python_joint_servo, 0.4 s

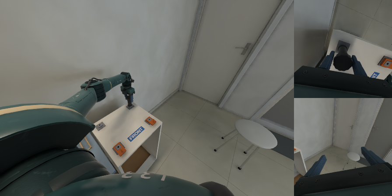R joints -32 8 81 138 110 -73 113, 245 -425 1066, 96 24 -12, 26 -89 38, 110. L joints 68 44 -74 32 -97 77 -17, 549 516 806, 1 -2 -100, -6 -100 2, 53. Torso joints 394. Base. Head 33 39. Camera 101 47 1333, 65 42 -63, 54 -84 0
right.servo_j([-0.556, 0.134, 1.415, 2.401, 1.919, -1.271, 1.976])
right.gripper.move(0.110)
left.servo_j([1.185, 0.774, -1.300, 0.557, -1.693, 1.337, -0.301])
left.gripper.move(0.053)
torso.move(0.394)
base.move(0.000, 0.000, 0.000)
head.move(0.576, 0.682)

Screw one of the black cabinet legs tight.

left.servo_j([1.181, 0.772, -1.285, 0.555, -1.705, 1.341, 0.588])
